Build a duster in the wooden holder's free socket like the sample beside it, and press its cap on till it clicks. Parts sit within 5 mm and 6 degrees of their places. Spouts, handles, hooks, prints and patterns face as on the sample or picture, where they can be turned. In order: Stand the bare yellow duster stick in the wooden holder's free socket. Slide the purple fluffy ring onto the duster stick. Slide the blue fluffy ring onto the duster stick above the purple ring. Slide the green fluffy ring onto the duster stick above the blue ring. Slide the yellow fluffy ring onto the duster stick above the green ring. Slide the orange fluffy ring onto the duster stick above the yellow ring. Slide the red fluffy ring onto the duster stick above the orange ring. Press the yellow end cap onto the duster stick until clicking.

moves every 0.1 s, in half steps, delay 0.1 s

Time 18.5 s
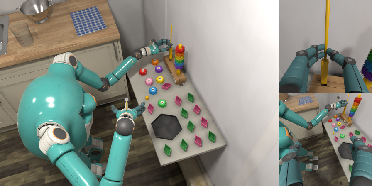C552 R471751427498559581600502501126t500425646i512574647m488574647e447758323 L533792581593500536536502407001t500510645i512491646m488491646e421816520

L499506501499504501500
L500508500499504501500
L500510500
L500510500
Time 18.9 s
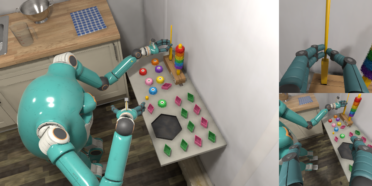C552 R471751427498559581600502501126t500425646i512574647m488574647e447758323 L533793581594501534534501406001t500510645i512491646m488491646e419816523

L500508500
L500508500
hold
hold
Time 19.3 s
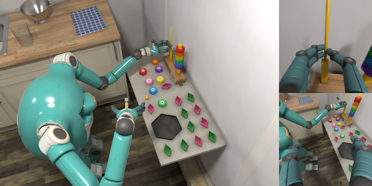C552 R471751427498559581600502501126t500425646i512574647m488574647e447758323 L533795581594501534534501406001t500510645i512491646m488491646e419816523

hold
L500508500
L500518500
L499528501
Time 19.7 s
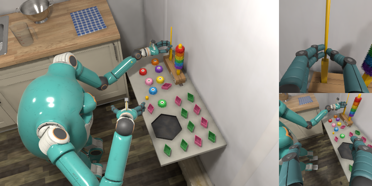C552 R471751427498559581600502501126t500425646i512574647m488574647e447758323 L533797581594501534534501406001t500510645i512491646m488491646e418816523

L499534501t500487494i500512495m500511495
L500532500t500496498i500504498m500504498
L500524500t500501500i500499500m500499500
L500514500t500502500i500498500m500498500
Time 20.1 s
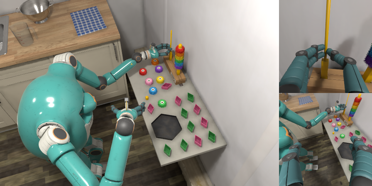C552 R471751427498559581600502501126t500425646i512574647m488574647e447758323 L533803582594501534534501406003t500511645i512490647m488491647e415817525

L500510500t500503500i500497500m500497500
Lt500504500i500496500m500496500
Lt500512500i500488500m500488500
Lt500519500i500481500m500481500
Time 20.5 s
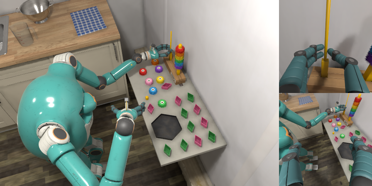C552 R471751427498559581600502501126t500425646i512574647m488574647e447758323 L533804582594501534534501406013t500516646i512486647m488486647e415817525

Lt500525500i500475500m500475500
Li500480500m500480500
hold
hold
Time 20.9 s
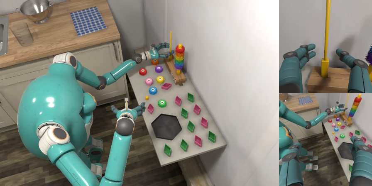C552 R471751427498559581600502501126t500425646i512574647m488574647e447758323 L533804582594501534534501406060t500540646i512462647m488462647e415817525

hold
hold
L486500495
L471498490
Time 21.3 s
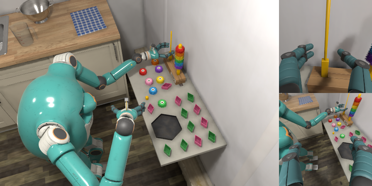C552 R471751427498559581600502501126t500425646i512574647m488574647e447758323 L532804581594501534534501406063t500541646i512460647m488460647e414817524

L447494481499502507500
L430492473496506513500
L428502469494510524500
L438516464493514531500
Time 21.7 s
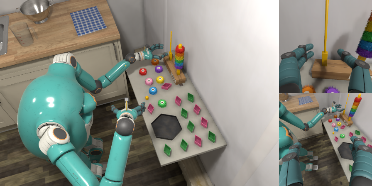C552 R471751427498559581600502501126t500425646i512574647m488574647e447758323 L519804576595512530530502405063t500541646i512460647m488460647e405822520

L450532459493516534500
L457542455491516536500e473504505
L466546460490516534500e485502508
L476546467493514531500
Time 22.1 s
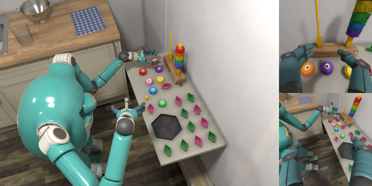C552 R471751427498559581600502501126t500425646i512574647m488574647e447758323 L509812567591537518518502402063t500541646i512460647m488460647e399823521

L488540481495512526500
L497526492496510519500
L501518499496506513500
L503512500498504509500
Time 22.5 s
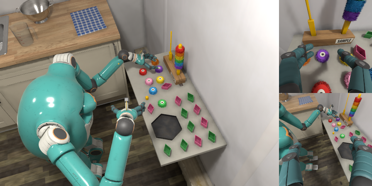C552 R471751427498559581600502501126t500425646i512574647m488574647e447758323 L507819564586550511511501401063t500541646i512460647m488460647e399822525

L504506501497502506500
L501506501499502504500
hold
hold
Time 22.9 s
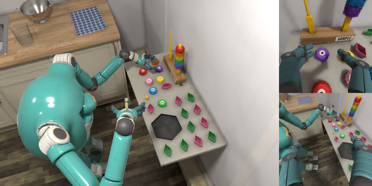C552 R471751427498559581600502501126t500425646i512574647m488574647e447758323 L508820564584553509510501400063t500541646i512460647m488460647e400822526

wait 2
L500500503 B500499500
L497500506 B501498500
L495498506 B502497500
L495500506 B503496500
L492500509 B504495500
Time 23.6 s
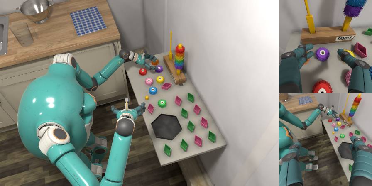C552 R472751426498559581600502501126t500425646i512574647m488574647e448758322 L508820565584553509510501400063t500541646i512460647m488460647e400821526

L489500512 B505494500
L488500513 B506493500
L488500513 B506493500
L486500515e493500502 B506492500
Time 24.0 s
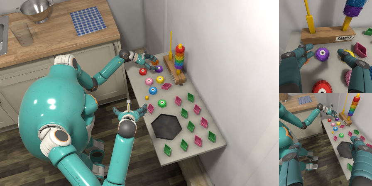C552 R474751424498559581600502501126t500425646i512574647m488574647e450758319 L508820565584553509510501401063t500541646i512460647m488460647e401821525

L484500518 B507491500
L484500518 B508490500
L482500519 B508489500
L482500522 B509488500
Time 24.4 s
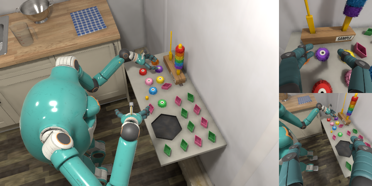C552 R477751420498559581600502501126t500425646i512574647m488574647e454758315 L508820565584553509510501401063t500541646i512460647m488460647e402821523

L480500522 B509488500
L480500522 B509488500
L478500523 B510488500
L478500523 B510487500
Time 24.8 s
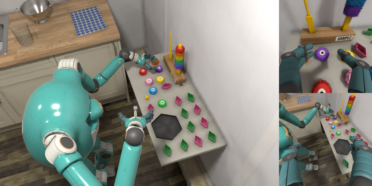C552 R482751415498559581600502501126t500425646i512574647m488574647e458758310 L508820564584553509510501401063t500541646i512460647m488460647e403820521

L478500523 B510486500
L477500525e488498508 B510486500
L477500525 B511487500
L478502526 B511487500
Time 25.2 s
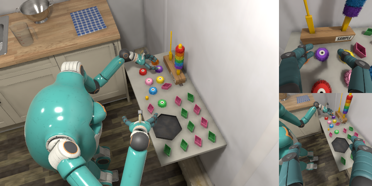C552 R486751409498559581600502501126t500425646i512574647m488574647e463758305 L508820564584553509510501401063t500541646i512460647m488460647e405820518

L478500526 B511486500
L477500525 B510486500
L477498522 B510487500
L478500523 B510487500
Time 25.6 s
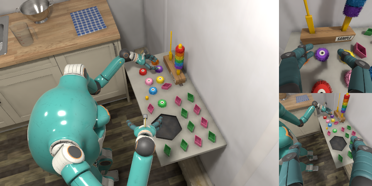C552 R491751404498559581600502501126t500425646i512574647m488574647e468758299 L508820564584553509510501401063t500541646i512460647m488460647e406818515

L478502526 B510487500
L480500525 B509488500
L481498521e493498505 B509488500
L481500521 B509489500
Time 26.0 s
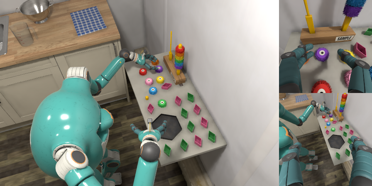C552 R496751399498559581600502501126t500425646i512574647m488574647e472758294 L508820564584553509510501401063t500541646i512460647m488460647e408817512

L482502519 B508489500
L484500518 B507490500
L484498518 B507491501
L485498516 B507492501
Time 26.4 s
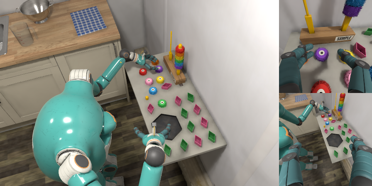C552 R500751394498559581600502501126t500425646i512574647m488574647e476758290 L508820564584553509510501401063t500541646i512460647m488460647e410816510

L488502516 B506492500
L489502512 B505493499
L489498509 B504494500
L492500509 B504495500
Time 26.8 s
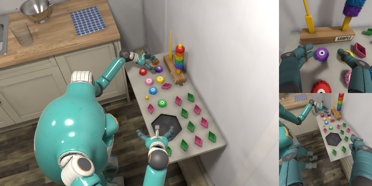C552 R502751391498559581600502501126t500425646i512574647m488574647e478758287 L508820564584553509510501401063t500541646i512460647m488460647e411816508

L495502509 B503496500
L497500506 B502498500
L497498503 B501499500
L496500502
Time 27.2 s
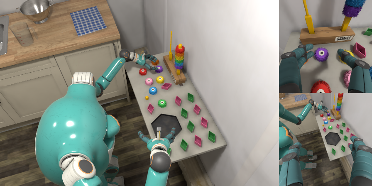C552 R504751390498559581600502501126t500425646i512574647m488574647e479758286 L508820564584553509510501401063t500541646i512460647m488460647e411815508

hold
L500500500
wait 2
L500502500500496500500
L500504500499492501500
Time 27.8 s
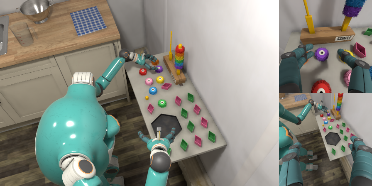C552 R503751390498559581600502501126t500425646i512574647m488574647e479758286 L508820564584553509511501401063t500541646i512460647m488460647e411815508

L503508500500484503500
L506510500499476504500
L507514501499470504500
L507516501499468504500e525520461
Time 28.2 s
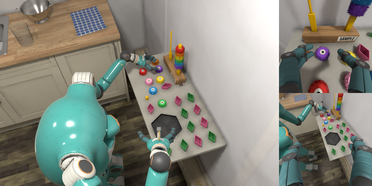C552 R503751390498559581600502501126t500425646i512574647m488574647e479758286 L508822565581555520524501403063t500541646i512460647m488460647e413818503

L508520500497466506500e534520458
L511522502497466506500e538518459
L516530506499476504500e533512468
L519540509500486503500
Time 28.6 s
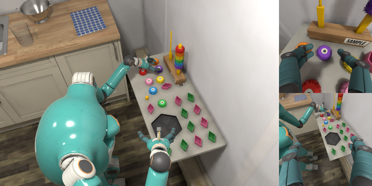C552 R503751390498559581600502501126t500425646i512574647m488574647e479758286 L510826565572558538546501411063t500541646i512460647m488460647e420822495

L516544509500492500500
L510542507t500496500i500504500m500504500
L504530504t500495500i500505500m500505500
L501516501t500495500i500505500m500505500
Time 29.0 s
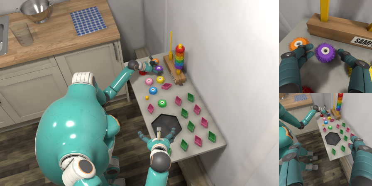C552 R503751390498559581600502501126t500425646i512574647m488574647e479758286 L513835567570559541550501414061t500540646i512461647m488462647e421822493

L500508500t500495500i500505500m500505500
Lt500495500i500505500m500505500
Lt500495500i500505500
Lt500495500i500505500m500505500
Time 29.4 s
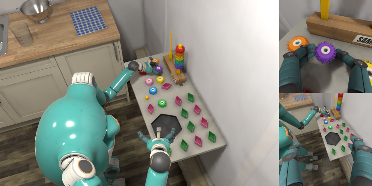C552 R503751390498559581600502501126t500425646i512574647m488574647e479758286 L513836567570558542551502414051t500534646i512467647m488464647e421822493

Lt500500499i500500499
L501504499t500501500
L501494499m500501500
L503476497t500490498i500507499m500506499
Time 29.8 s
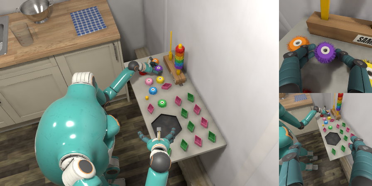C552 R503751390498559581600502501126t500425646i512574647m488574647e479758286 L513835567570559542550501414051t500534646i512467646m488466647e421822493

L501442499t500482496i500513498m500511498e513492515
L501414501500502500500t500476493i500518497m500516497e519488526
L502396504500504500500i500518496m500516496e524480542
L505390507499506501500t500478493i500519496m500518496e526472554
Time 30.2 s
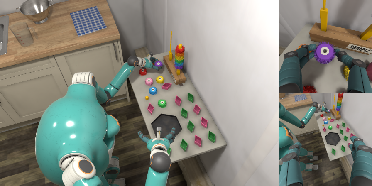C552 R503751390498559581600502501126t500425646i512574647m488574647e479758286 L513819568570559541549501413045t500530645i512468646m488467646e425820498

L509386508500508500500e531462561
L509388511500510500500e532456562
L509388511500510500500m500517496e535448565
L510388510500512500500e538442565
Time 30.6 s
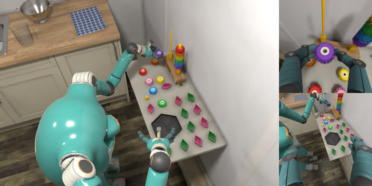C552 R503751390498559581600502501126t500425646i512574647m488574647e479758286 L516795570573559536544501410045t500530645i512469646m488467646e432810512

L512388511500512500500
L510388512500510500500e517422573
L510388512500510500500
L516392515500512500500e515410563
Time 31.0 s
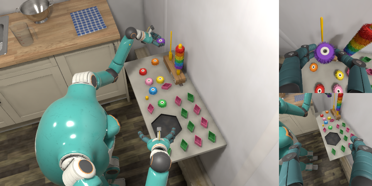C552 R503751390498559581600502501126t500425646i512574647m488574647e479758286 L518771572575559530537501407045t500530645i512469646m488467646e437794526

L535402524500512500500e521404557
L554420533500508500500
L564456537500506500500
L564490534
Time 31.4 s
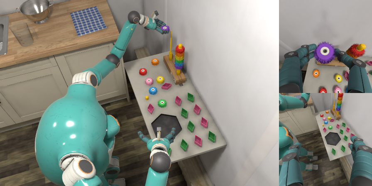C552 R503751390498559581600502501126t500425646i512574647m488574647e479758286 L528754578577559525530501405045t500530645i512469646m488467646e444775535

L548514525500502497500
L526520513
L512520505
L503512503
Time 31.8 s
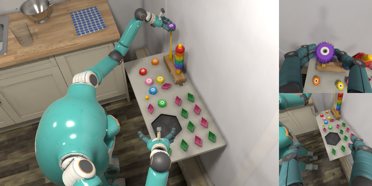C552 R503751390498559581600502501126t500425646i512574647m488574647e479758286 L535757582577559524529501404045t500530645i512469646m488467646e447774535

L500506500
L500502500e506504497
Le507502495
hold
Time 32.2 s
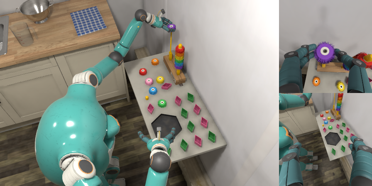C552 R503751390498559581600502501126t500425646i512574647m488574647e479758286 L535758582577559524529501404045t500530645i512469646m488467646e447775534

hold
hold
hold
L500502500499500504500
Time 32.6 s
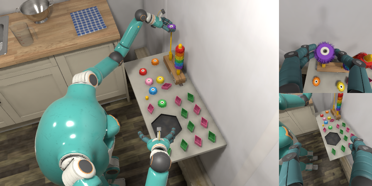C552 R503751390498559581600502501126t500425646i512574647m488574647e479758286 L535758582577559524529501404045t500530645i512469646m488467646e447775534

L501506501498500509500
L501510501496500510500
L501518501495500509500
L501528501497500506500
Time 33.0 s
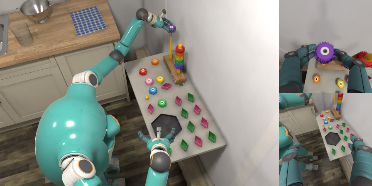C552 R503751390498559581600502501126t500425646i512574647m488574647e479758286 L535760582573564522529500404045t500530645i512469646m488467646e448772535

L500540500
L500560500e490540488
L500576500e488550483
L500590500e482552484
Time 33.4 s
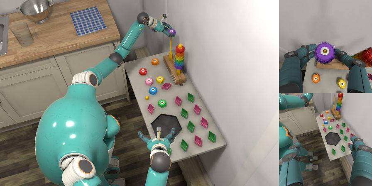C552 R503751390498559581600502501126t500425646i512574647m488574647e479758286 L535773582573565522529500404045t500530645i512469646m488467646e446779532

L500590500e479550481
L500592500e482548478
L500590500e485544478
L500586500499500501500e485538481
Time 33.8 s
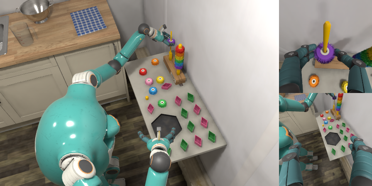C552 R503751390498559581600502501126t500425646i512574647m488574647e479758286 L535792582573565522529500404045t500530645i512469646m488467646e442790528

L500576500t500484496i500515497m500513498e487532482
L500558500t500494499i500505499m500504499e491524486
L499540499t500501500i500499500m500499500e494516489
L499522499t500502500i500498500m500498500
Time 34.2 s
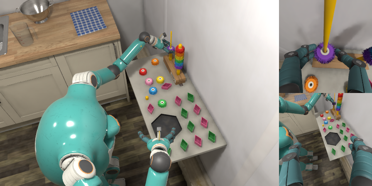C552 R503751390498559581600502501126t500425646i512574647m488574647e479758286 L535805582572565522529500404047t500532645i512468646m488466646e440795525

L500510500t500503500i500497500m500497500
Lt500504500i500496500m500496500
Lt500509500i500493500m500493500
L500500500t500507500i500495500m500496500
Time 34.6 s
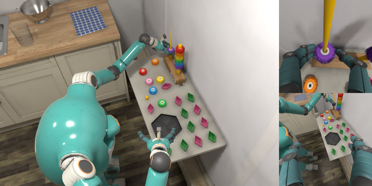C552 R503751390498559581600502501126t500425646i512574647m488574647e479758286 L535807582572565522529500404056t500536645i512464646m488462646e439796525

hold
L499500499
L490500496i500499500
L476498494
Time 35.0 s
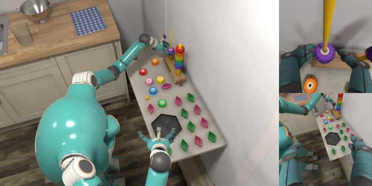C552 R503751390498559581600502501126t500425646i512574647m488574647e479758286 L534807582572565522529500404063t500541645i512461646m488460646e439796525

L451494488500502500500
L431494477500508500500e440524497
L426500462501520501500e435524494
L433506449500530503500e436520493
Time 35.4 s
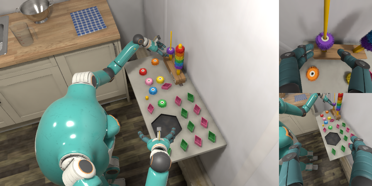C552 R503751390498559581600502501126t500425646i512574647m488574647e479758286 L521806577573566517523500403063t500541645i512460646m488460646e427801524

L447512437500536503500e445518492
L459518427499538501500e451518488
L464522421499538501500e457518485
L466520422501538501500e463516484
